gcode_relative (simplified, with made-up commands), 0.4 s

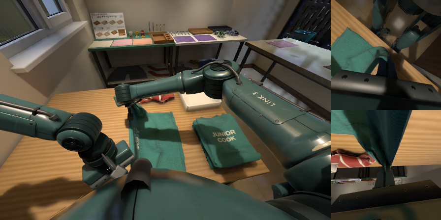R 597 82 903, 71 7 -70, -21 97 -12, 4. L 218 82 908, -24 -22 -94, -47 88 -8, 3. Base. Head -10 46. Camera 109 -14 1306, 68 -12 -72, -17 -99 0

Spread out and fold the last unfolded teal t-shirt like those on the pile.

T1 G91 G1 X-0.7 Y42.3 Z-37.2 A1.4 B0.0 C0.7 S0.0
T2 G91 G1 X0.4 Y41.4 Z-35.7 A2.2 B-0.3 C-0.6 S6.1
